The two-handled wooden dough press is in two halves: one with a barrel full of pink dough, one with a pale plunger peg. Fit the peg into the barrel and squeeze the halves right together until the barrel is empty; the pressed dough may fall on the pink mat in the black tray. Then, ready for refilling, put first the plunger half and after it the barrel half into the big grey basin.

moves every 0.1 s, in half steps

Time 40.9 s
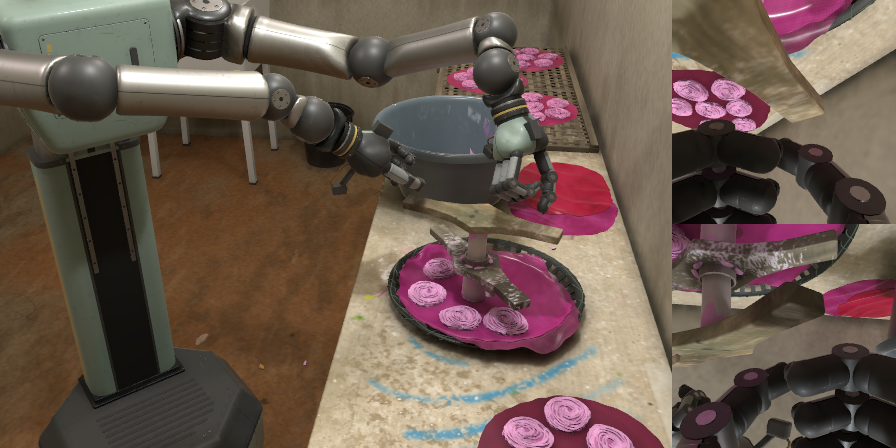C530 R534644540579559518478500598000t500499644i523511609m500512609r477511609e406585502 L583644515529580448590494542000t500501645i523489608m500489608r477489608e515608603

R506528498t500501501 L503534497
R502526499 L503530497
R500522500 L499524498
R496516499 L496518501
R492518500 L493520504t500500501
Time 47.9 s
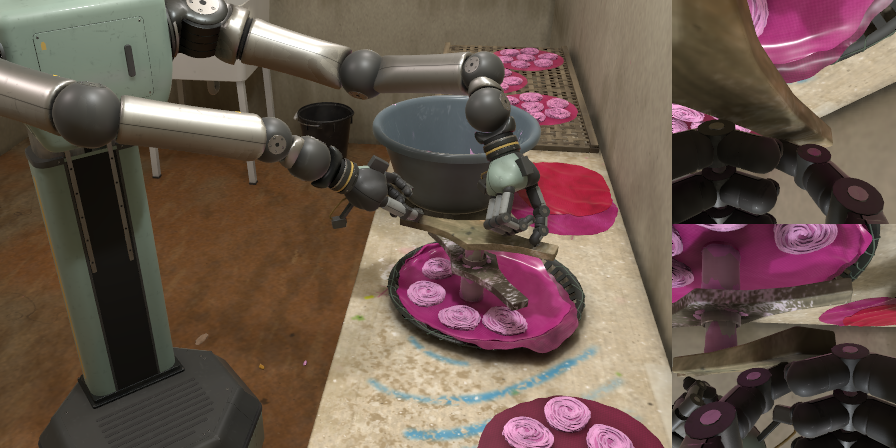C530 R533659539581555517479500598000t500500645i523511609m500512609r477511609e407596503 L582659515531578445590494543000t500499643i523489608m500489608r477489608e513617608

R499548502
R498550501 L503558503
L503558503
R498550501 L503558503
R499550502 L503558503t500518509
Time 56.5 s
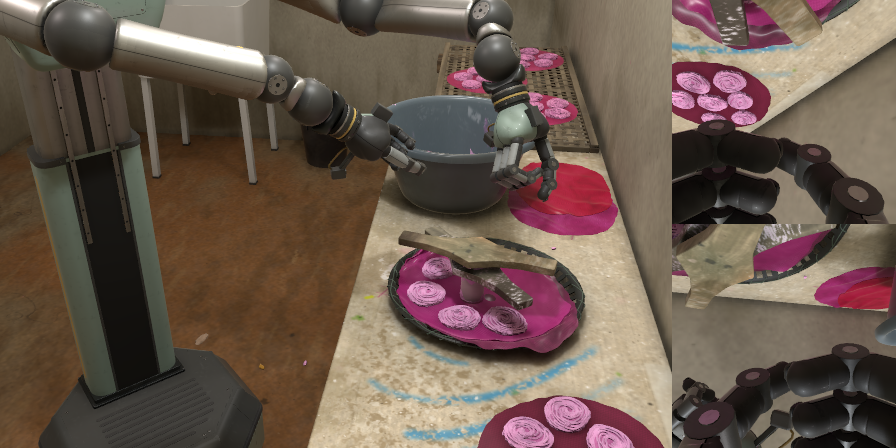C530 R533635539579559517479500598000t500499645i523511609m500512609r477511609e407566506 L583637515529580448590494542000t500500645i523489608m500489608r477489608e511583608

hold
hold
Lt500509504i500497510m500497510r500497510
Lt500533508i500483529m500482529r500482529
Lt500557505i500456538m500456538r500456538
Lt500562500i500446529m500446529r500446529
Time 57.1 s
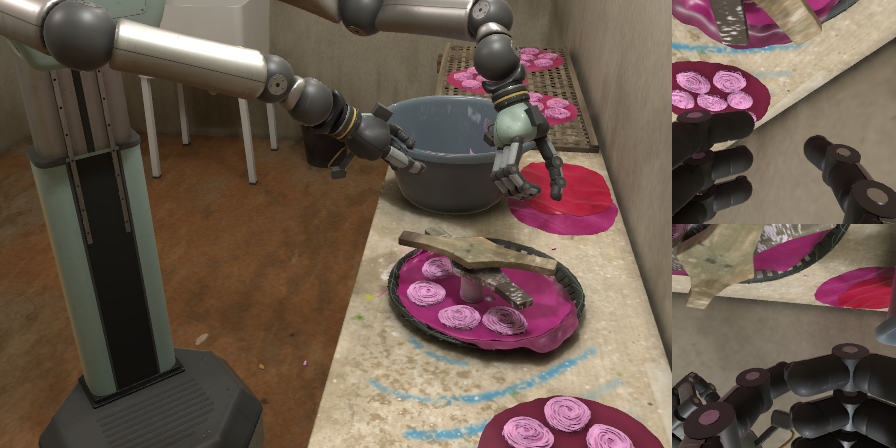C530 R533635539579559517479500598000t500499645i523511609m500512609r477511609e407566505 L583637516529580448590494542031t500523652i523474635m500474635r477474635e511583608

Lt500547496i500453512m500453512r500453512
Lt500533492m500474500
Li500489498m500489498r500489498
hold
R494498500 Lt500503498i500500499m500500499r500500499
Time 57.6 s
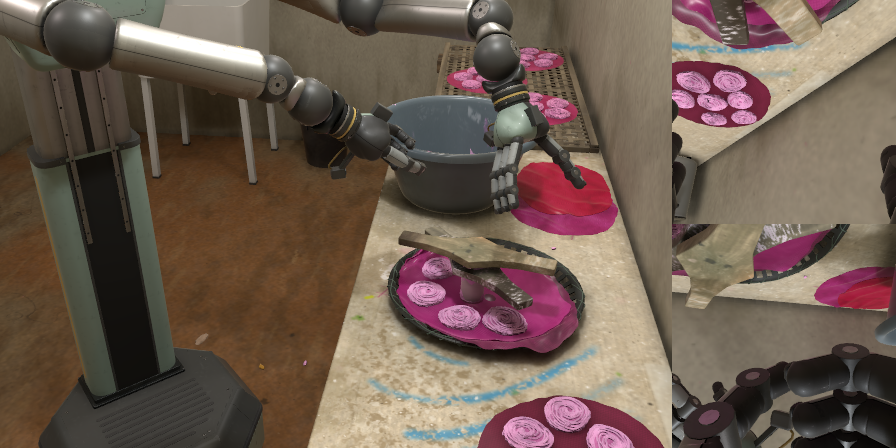C530 R533635539579559517479500598000t500499645i523511609m500512609r477511609e407566505 L583637515529580448590494542126t500574646i523427647m500426647r477427647e511583608

R484496495500502500500 Lt500497499i500505500m500504500r500504500
R471494488500504500500 L494498502t500493499i500508500m500508500r500508500
R446494475500508500500 L489502503503498503500t500491499i500505500m500510500r500510500
R422492463500512500500 L481510508508494506500t500497500i500504500m500504500r500504500
R402490452500516500500e439486424 L468520512513490509500t500498500i500504500m500504500r500504500
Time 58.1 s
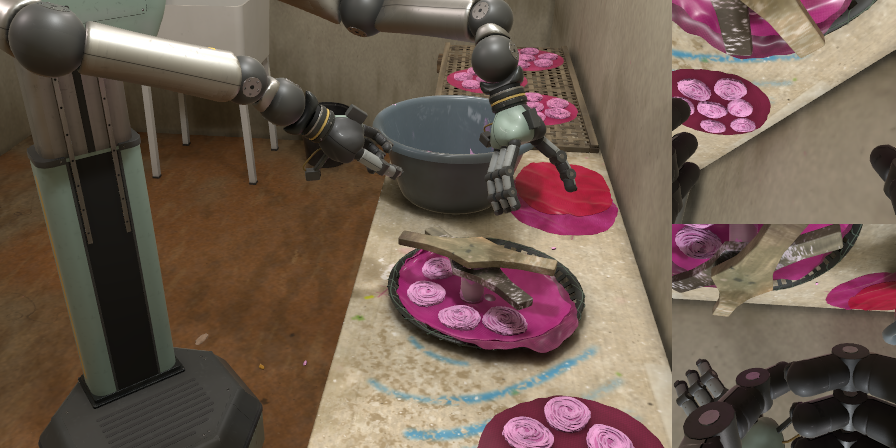C530 R520634532580559511486500599000t500499645i523511609m500512609r477511609e399564494 L581639517528583452589495545112t500566645i523435647m500436647r477436647e511583607

R390488448500520500500e431482425 L457530517516488512500t500499500
R388488448500520500500e424486429 L454536520519486515500
R388488448500518500500e420488435 L451540523522484518500t500499500m500500499
R395490450500518500500e425488447 L449540524522484518500t500492502i500505501m500504501r500505501
R404490454500516500500e430486456 L450542521522484518500t500499500i500500499m500500499r500500499
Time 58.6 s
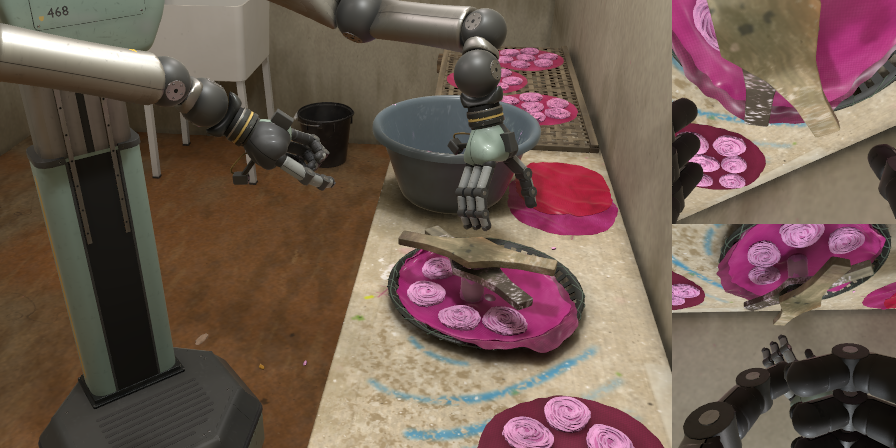C530 R491631518581559497504500600000t500499645i523511609m500512609r477511609e378560475 L568650523520594473582499557106t500563646i523439647m500439647r477440647e510585603

R424492464500512500500 L454540520522486516500t500494500i500503500m500503500r500502500
R449494476500510500500 L460532519519488515500t500502498i500498499m500498499r500498499
R474498489 L471522515514490510500t500502499
R489500497 L480514510509494508500i500498500m500498500
L487506506r500499500
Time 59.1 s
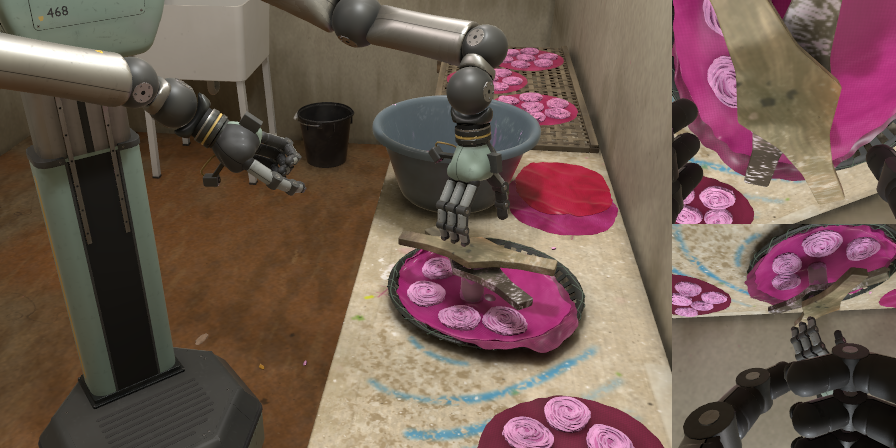C530 R481630513581559492510500600000t500499645i523511609m500512609r477511609e368559470 L560658527511598487577500564107t500563645i523438646m500438646r477439646e508585595

R498498501
hold
hold
L496502501t500498500i500501500m500502500r500502500
L497512503t500497500m500501500r500501500
L497524505500498500500t500491501i500504501m500504501r500504501
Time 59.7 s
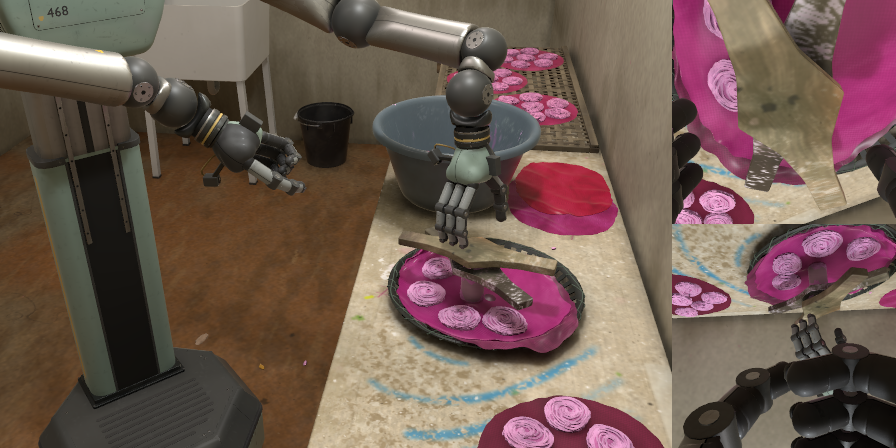C530 R481630513581559492510500600000t500499645i523511609m500512609r477511609e368559470 L560659527511599487577500564106t500563645i523438647m500439647r477439646e508585595

L497530505t500499500i500501500m500501500r500502500
L495532506t500499500i500501500m500502500
L495532504t500490501i500506501m500506501r500507501
L497526503t500502500i500501500m500501500r500501500
L497522503t500498500i500502500m500502500r500502500
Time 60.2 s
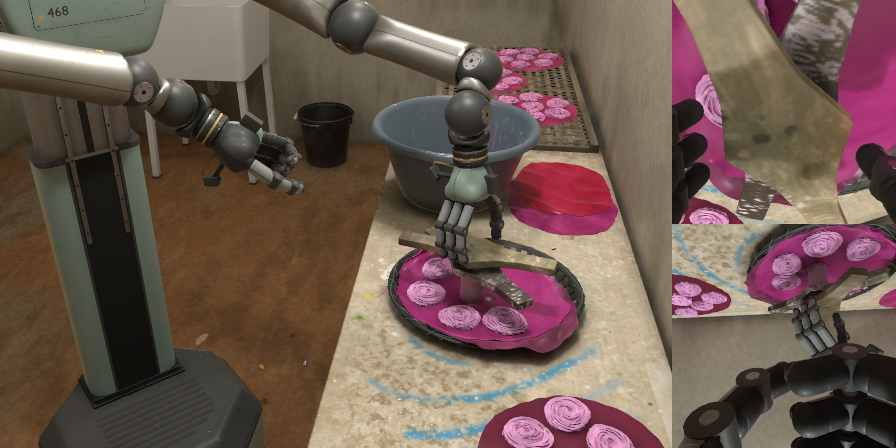C530 R481630513580559492509500600000t500499645i523511609m500512609r477511609e368559470 L560668528511599487576500564094t500556646i523443647m500443647r477444647e506588595

L496514501t500492500i500505500m500505500r500505500
L496508499t500502499i500500499m500499499r500498499
hold
Lr500496500
Li500498500m500498500
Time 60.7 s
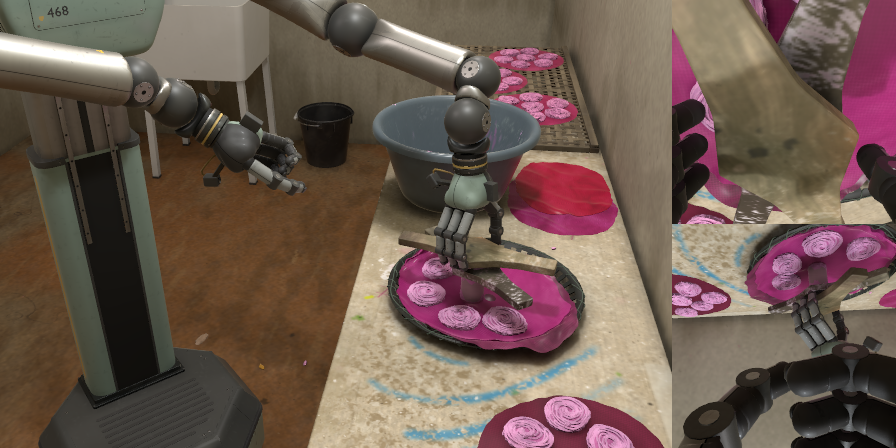C530 R481630513581559492509500600000t500499645i523511609m500512609r477511609e368559470 L560671527511599487577500564098t500559645i523443646m500443646r477442647e506589594

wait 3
Lt500495500i500504500m500504500r500503500
Lt500494500i500505500m500505500r500504500
Li500505500m500505500r500504500
Li500505500m500505500r500505500
Lt500499500i500505500m500505500r500505500
Lt500499500i500505500m500505500r500505500
Lt500498500i500505500m500505500r500505500
Lt500497500i500505500m500505500r500505500
Lt500496500i500505500m500505500r500505500
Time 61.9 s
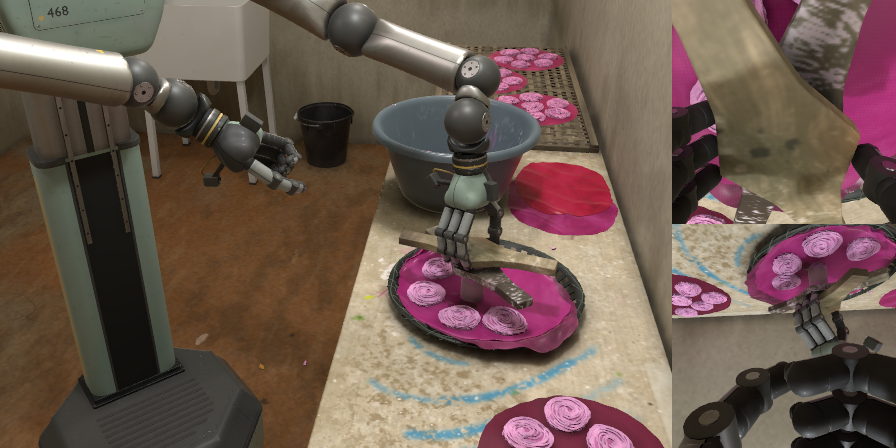C530 R481630513581559492509500600000t500499645i523511609m500512609r477511609e368559470 L560671528511599487577500564082t500552645i523453646m500453646r477452647e506589594

Lt500496500i500505500m500505500r500505500
Lt500496500i500505500m500505500r500505500
Lt500501500i500500501m500500501r500505500
Lt500495500i500502500m500502500r500501500
Lt500487500i500506500m500506500r500505500
Lt500478499i500510499m500510499r500508500
Lt500478498i500511499m500511499r500510499
Lt500477498i500513499m500513499r500512499
hold
Lr500512499
